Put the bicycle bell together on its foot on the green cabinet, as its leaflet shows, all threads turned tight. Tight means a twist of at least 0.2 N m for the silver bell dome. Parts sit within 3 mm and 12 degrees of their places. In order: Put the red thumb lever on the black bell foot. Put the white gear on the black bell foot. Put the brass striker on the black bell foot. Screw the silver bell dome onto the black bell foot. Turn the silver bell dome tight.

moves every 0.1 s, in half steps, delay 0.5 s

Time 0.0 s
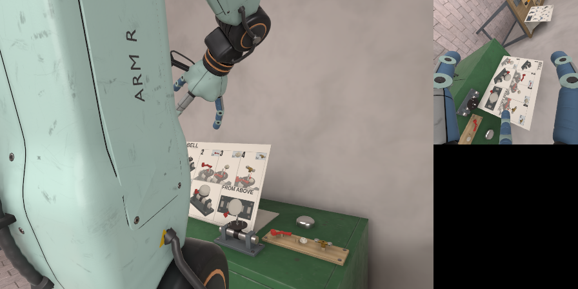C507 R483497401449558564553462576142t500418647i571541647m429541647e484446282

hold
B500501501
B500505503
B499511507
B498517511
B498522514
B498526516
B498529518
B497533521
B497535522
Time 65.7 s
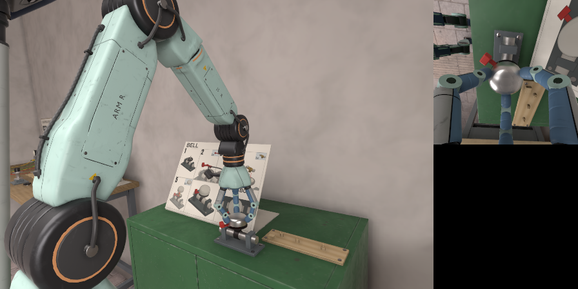C507 R511572418500600501592499539049t500467646i529516646m473517646e472454365

Rt500497500i503502500m497502500
R500502500t500496500i504503500m496502500
R500502500m497502500
hold
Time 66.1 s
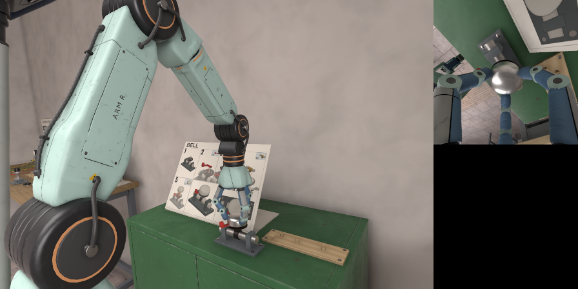C507 R511572418500600500597500475049t500467646i529516646m472516646e472454365

Rt500499500m498501500
Rt500499500i501501500
R500504500
R500508500t500505500i496498500m503498500
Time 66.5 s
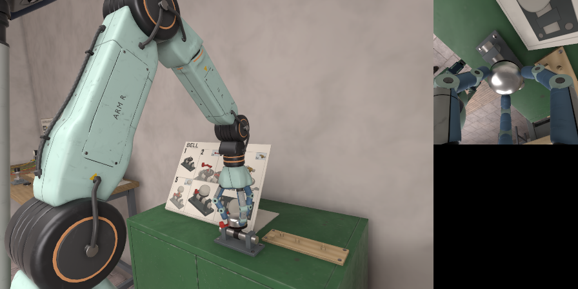C507 R511573418500600500596500471057t500463646i532518646m469518646e472454365

R500508500t500505500
Rt500505500
Rt500499500i496498500m503498500
Rt500502500i498499500m502499500
Rt500508498i492495498m508495498
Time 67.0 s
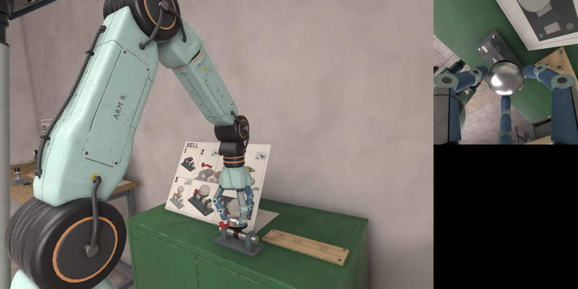C507 R511573418500600500596500471061t500461646i534519646m467519646e472455365

Rt500514496i486492495m514492495
R500502500500504500500t500515495i484490494m516491494
R500502500500524500500t500514496
R500500500500546500500
R500500500500556500500
R501500502500556500500i484492494m514490495
R501500502502552499500
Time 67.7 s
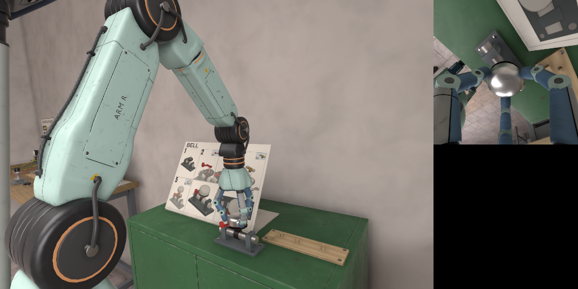C507 R511574418500600500596500471053t500465646i530517646m471517646e472455366

R500500500502548499500
R500500500500544500500
R501500502500540500500
R501500502500538500500
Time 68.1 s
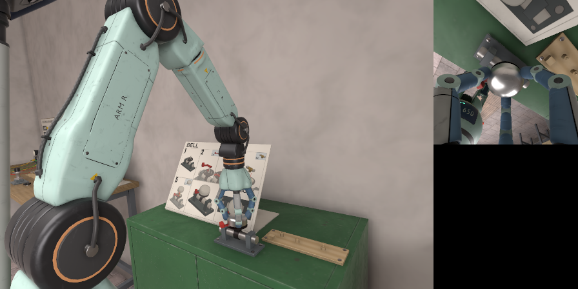C507 R511574418500600500584500445052t500465646i530516646m471517646e472455366

R500500500500538500500i482494495m513487495
R502500499500534500500
R503500501500532500500i481497494m511485494
R500500500500524500500
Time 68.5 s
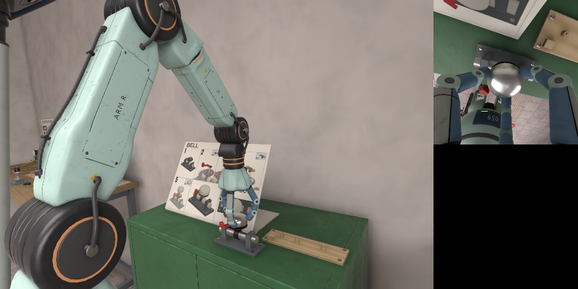C507 R511574418500600500559500419052t500465646i530515646m472518646e472455366

R500500500502516499500i481498494m511483494
R500500500500512500500
R500500500500512500500
R500500500500510500500i481499494m511482494
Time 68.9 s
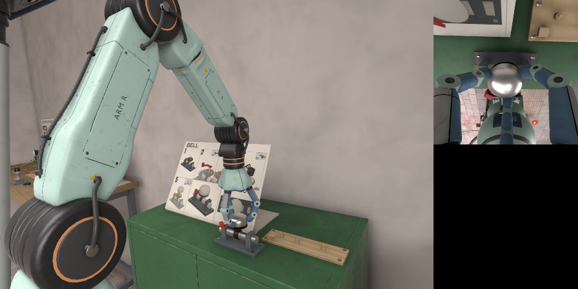C507 R511574418500600500536500407052t500465646i531514646m473520646e472455366

R500500500500510500500
hold
Rm510481494
hold
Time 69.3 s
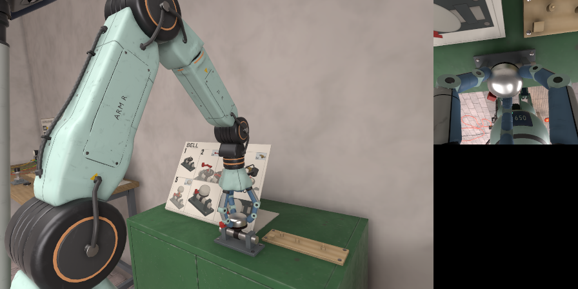C507 R511574418500600500524500403052t500465646i530514646m472520646e472455366

hold
Rt500507498i491498498m507492498
Rt500501500i500499500m501501500
Rt500498500i502501500m499502500
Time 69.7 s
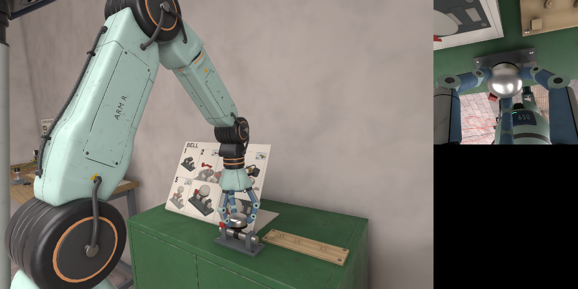C507 R511574418500600500519500402052t500465646i529516646m472519646e472455366

Rt500496500i503502500m496502500
R500494500t500496500i503503500m496501500
R500486500
R499470498502502499500i503502500m498500500
R498456497505502497500t500499500m498499500
R492444488513500491500m498499500
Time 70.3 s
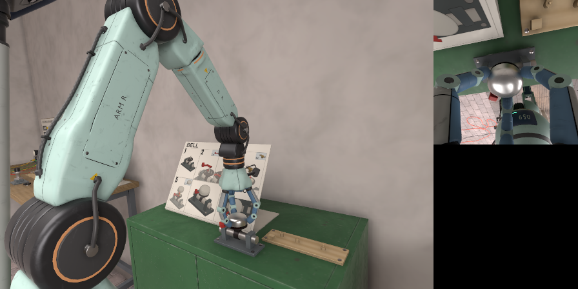C507 R511574418500600500518500402056t500463647i531517646m470521646e472455366

R485436479521500485500i501501500
R481432472526500482500
R477434470527500479500m499500500
R478446471527500479500
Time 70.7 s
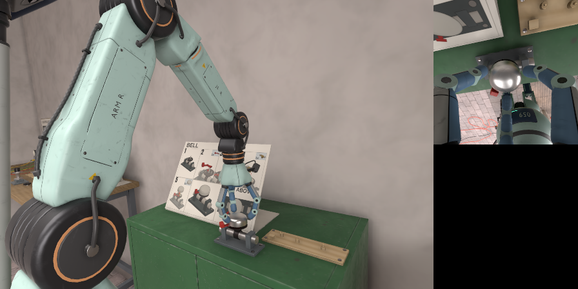C507 R511568418502600502517501402063t500460647i534519646m467521646e469453362

R479456473528500481500
R483470475525500483500
R486482480520500486500
R492492491512500492500
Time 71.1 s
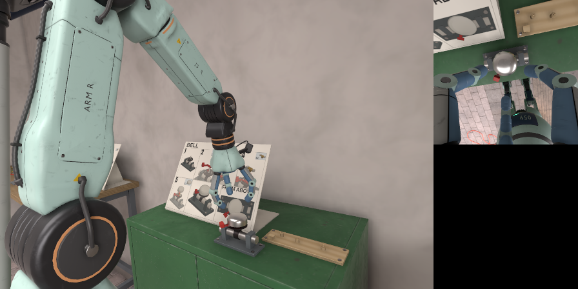C507 R508556414513598517518515403065t500459647i535520646m465520646e460447348

hold
hold
hold
hold
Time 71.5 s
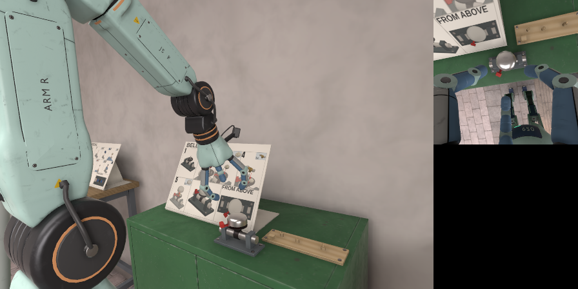C507 R504547409526590535521530407065t500459647i535520646m465520646e446445329

hold
hold
hold
hold
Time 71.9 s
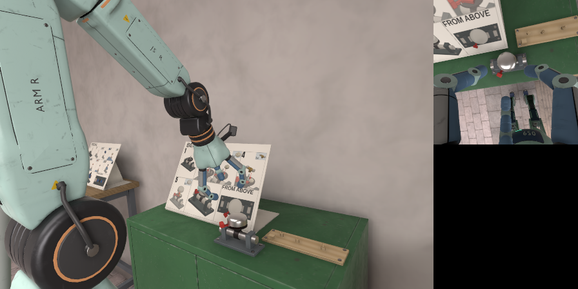C507 R504547408528588538522533408065t500459647i535520646m465520646e443445325

hold
hold
hold
hold
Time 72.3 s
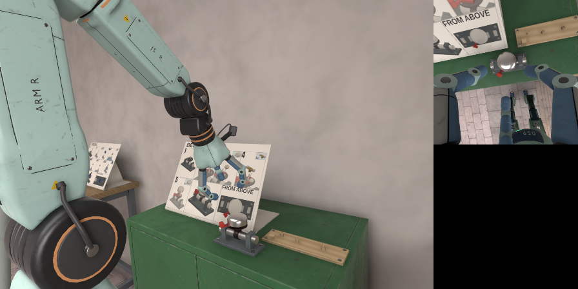C507 R504547408528588538522533408065t500459647i535520646m465520646e443445326

hold
hold
hold
hold
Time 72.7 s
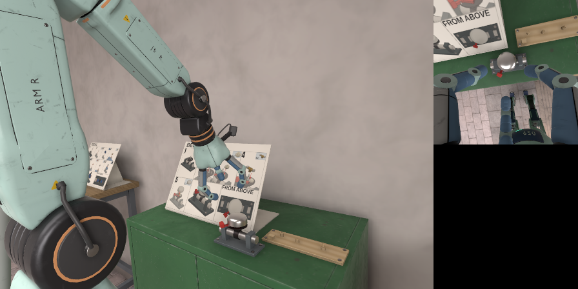C507 R504547408528588538522533408065t500459647i535520646m465520646e443445326

done
